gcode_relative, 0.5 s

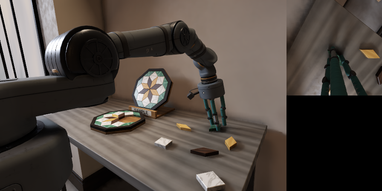R 772 -91 22, 16 -15 -98, -23 -97 11, 42. Base. Camera 70 -322 317, 70 68 -21, 69 -72 -6

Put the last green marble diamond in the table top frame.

G91 G1 X-29.0 Y-1.2 Z1.1 A0.5 B0.2 C0.0 S39.3
